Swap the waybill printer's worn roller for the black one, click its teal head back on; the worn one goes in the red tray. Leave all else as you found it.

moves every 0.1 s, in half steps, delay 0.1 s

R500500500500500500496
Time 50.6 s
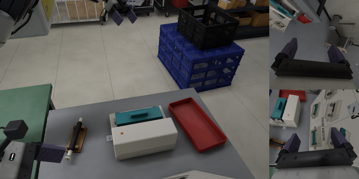C542 R462597294584553516534472410094e365601336 L489588463558556440557524578094e431583563

R506502511500502503500 L503502500501498502500
R517506527500504507488 L507506500505492506493
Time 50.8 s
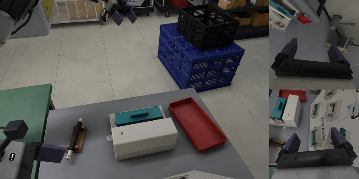C542 R462597295583553515534472410093e365601336 L489588463558557441557524579094e431584563

R532512551502506513500 L512510499508486511500
R544514567504508519488 L518512497509482516495
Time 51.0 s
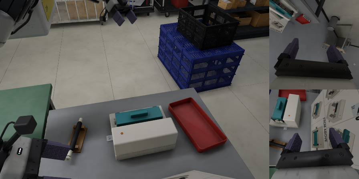C542 R466598300581557514533475409082e365602336 L490589463558561445552524582087e433584561

R551516579502510523500 L522516499510478520500
R554518587503510525490 L523518498511476522494
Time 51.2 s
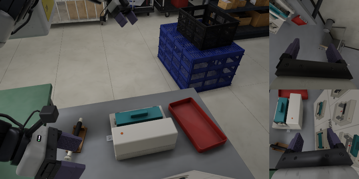C542 R471600308576564511532478408072e367602335 L493591463557566452543525587082e437585558

R560518588505510526500e560522473 L522518496509474523500
R568518582505510526490e584526463 L522518496508474524495
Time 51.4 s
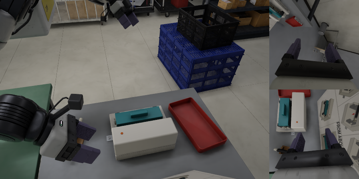C542 R477602318570571510530483406063e373604332 L495593463556573460533525591076e442585553

R574518577505510526500 L520518497508474524500
R573518575505508526491 L520518497505474524495
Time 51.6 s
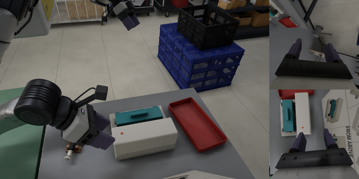C542 R487605328562578508527488405049e384607327 L498595462551580469519525595067e446586550

R565518581506508525500 L519518496503474525500
R555518591505508524493 L519518496502476526496
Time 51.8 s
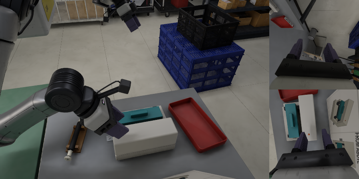C542 R494607337554584508525493404041e396609323 L500597462546585475507525597062e449586546

R540516592505506521500 L518516497501478524500
R528512586505504521500e585500484 L516514498500480520500
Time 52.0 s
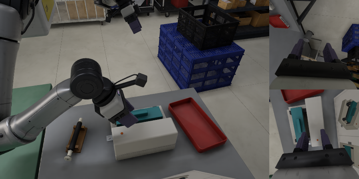C542 R498608347548587508524496403038e407611323 L502599462541589478497525597062e452587543

R517510570505502516500e566482471 L513510498499484516500
R510508547504502512500e547474466 L509508496500488510500
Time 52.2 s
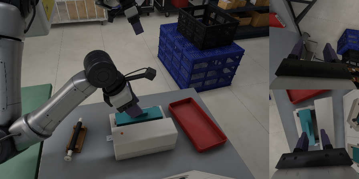C542 R500609352544589509523498403038e415609320 L503600461538590480492525596062e454587540

R503506528503502508500e527482475 L503504498500492507500
R500502510502500503497 L500502500500498503497
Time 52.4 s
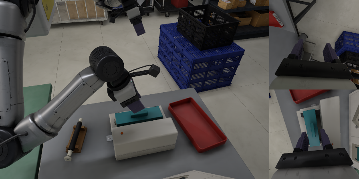C542 R500610356541591509522500402038e418607317 L504600461536591481488525596062e454587539

R498500504 L501500502500500500497
L500500500500500500497
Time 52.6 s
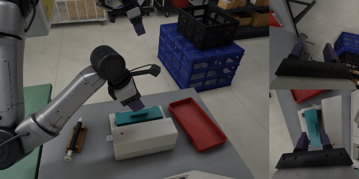C542 R500610356541591509522500402035e418607317 L504600461536591481488525596060e454587539

L500500500500500500497
L500500500
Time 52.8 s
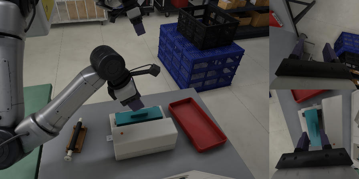C542 R500610356541591510522500403035e418607317 L504600461536591481488525596059e454587539

hold
hold
R502504499
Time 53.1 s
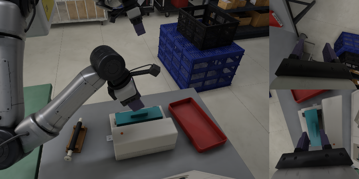C542 R500610356541591510522500403035e418607317 L504600461536591481488525596059e454587539

R508520501500500500497
R515538507
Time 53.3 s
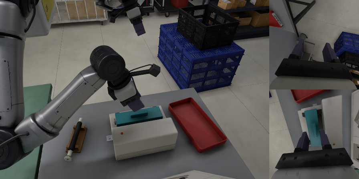C542 R501612356541591510522500403035e418607317 L504600461536591481488525596059e454587539

R513546508
R509546506
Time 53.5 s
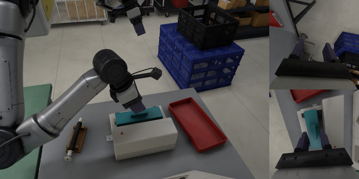C542 R502615357541591510522500403032e417608318 L504600461536591481488525596059e454587539

R506542501
R502532499
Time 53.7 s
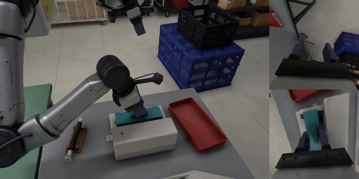C542 R503620357541591510522500403032e416609319 L504600461536591481488525596059e454587539

R500518500
hold
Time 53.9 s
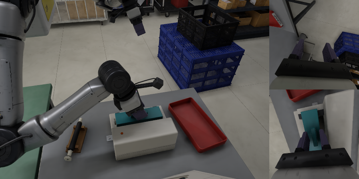C542 R503623357541591510522500403032e415609320 L504600461536591481488525596059e454587539

hold
R500500500500500500468
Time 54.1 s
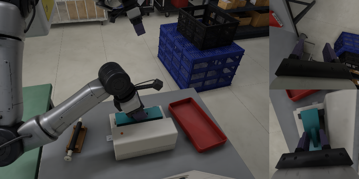C542 R503624357541591510522500403032e414609320 L504600461536591481488525596059e454587539

hold
hold
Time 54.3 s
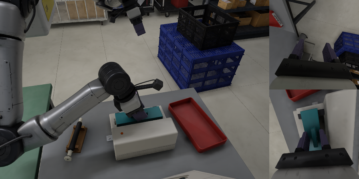C542 R503624357541591510522500403029e414609320 L504600461536591481488525596059e454587539

hold
hold
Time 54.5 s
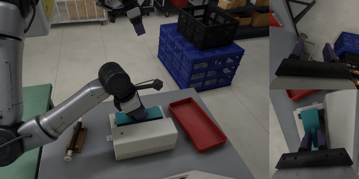C542 R503624357541591510522500403014e414609320 L504600461536591481488525596059e454587539

R500500500
hold
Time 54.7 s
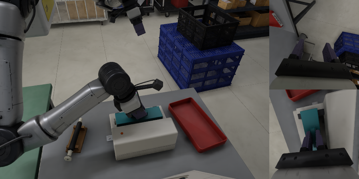C542 R503624357541591510522500403013e414609320 L504600461536591481488525596059e454587539

hold
R500490500 L504504499499496506500
R500478500 L508508497497490510496
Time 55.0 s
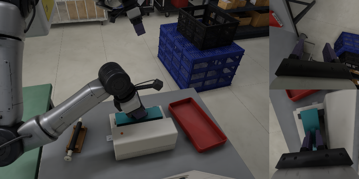C542 R503624357541591510522500403013e415609320 L504601461535592481487525596059e455587539

R500466500 L512510496496484515500
R500456500 L515512494496480518492
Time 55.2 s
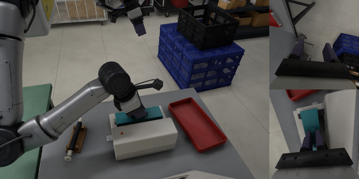C542 R503620357541591510523500403013e416609319 L505602461531593481480525595055e455588537

R502448499 L518514494494476522500
R502436503500496500500e539478476 L520516493492474523496e507514470
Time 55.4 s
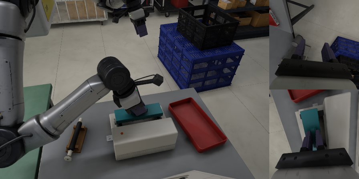C542 R503617357541591510522500403013e419608318 L507603460527595482473525593051e457588534

R511436514500486500500e553470471 L520516493491474524500e505516469
R519444526500474500500e564460465 L520516490489474523495
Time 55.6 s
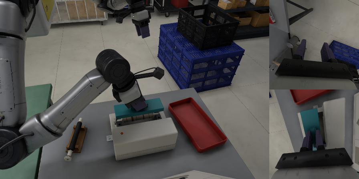C542 R503609358541591511525500403013e424604315 L509605460520596481461525589047e457590531

R523458535500468500500e561464472 L521516492488474521500
R524470537500466500500 L520516493485474521496
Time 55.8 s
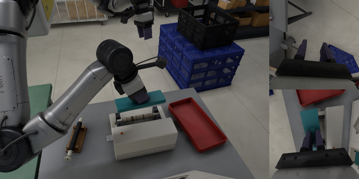C542 R506604361540591515535500406013e431600311 L511606458513597479451525583042e458591528

R524478539500464500500 L520514493484476519500
R523478538502464499500 L521514492483476517496
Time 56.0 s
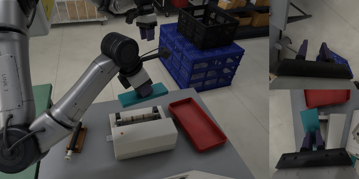C542 R508601365537591519547500412013e437598311 L513608458508596474441525577038e458593526

R524476537502464499500 L522514489481474519500
R524476537500464500500 L520514490482474516497
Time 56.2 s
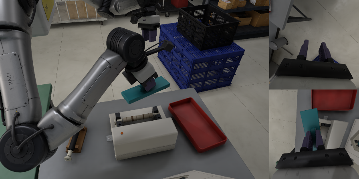C542 R511599369535591524558500419013e442596311 L515610457504595469433526569034e458594524

R524476537500466500500 L520512493482478513500
R523478535500466500500 L518512494486480511500
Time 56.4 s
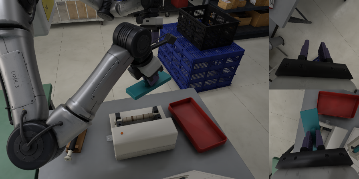C542 R514596374530591530571500429013e448594312 L518611456501592461424526559031e457595522

R521480532500468500500 L512508493489486508500
R517482527500474500500 L508504494492490506500
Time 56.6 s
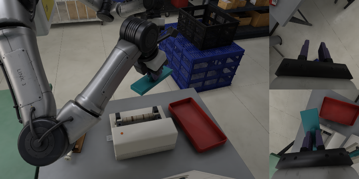C542 R516594377526591533579500438013e454593313 L519612455500590457420526553031e457596521

R513486521502482499500
R508492514502488499500e517490500
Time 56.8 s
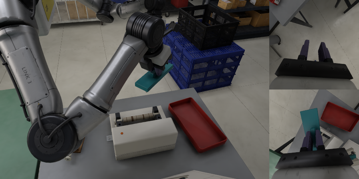C542 R518592379524591534582500443013e457592315 L520613454500590456418525551031e457597520

Re509488496
R500498500500498500500 L500500500
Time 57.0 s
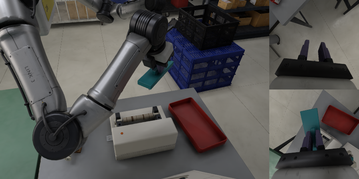C542 R518592381523591536585500447013e458591314 L520613455500590456418525551031e457597520

hold
hold
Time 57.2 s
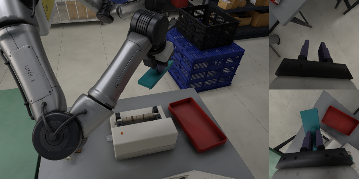C542 R518592381523591536585500447013e458591314 L520613455500590456418525551031e457597520

hold
B501500494
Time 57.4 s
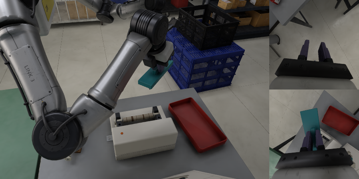C542 R518592381523591536585500447013e458591314 L520613455500590456418525551031e457597520

B502500484
B503500472
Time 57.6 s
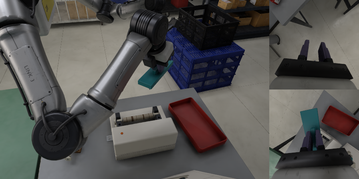C542 R518592379523590536584500446013e456591313 L520613453500590456419525552031e459597519

B504500461
B505500450
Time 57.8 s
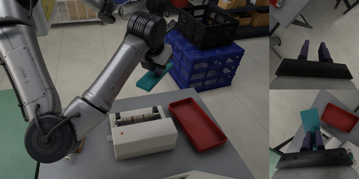C542 R516592374525590534581500442013e450591310 L522613448498590456421525556031e464597516

B506501441
B506501434
